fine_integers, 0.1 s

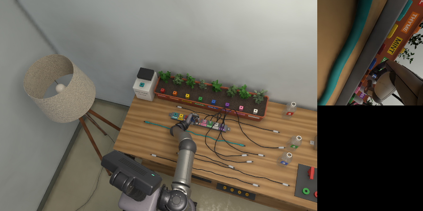R 632 -103 840, 33 -85 -40, 94 34 5, 0, tips 10 31 88, 15 49 92, 6 38 52, -8 36 47. Base. Camera -33 -305 2460, 38 27 -89, 33 -93 -15
63190,-10314,84001,12142,16702,-7326,0,1008,3090,8817,1518,4871,9192,551,3754,5235,-822,3580,4686,0,0,0

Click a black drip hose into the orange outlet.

62916,-10371,83419,12066,16893,-7492,0,1259,3689,8517,1668,4121,8792,548,3756,5226,-819,3584,4678,-11,-12,-2
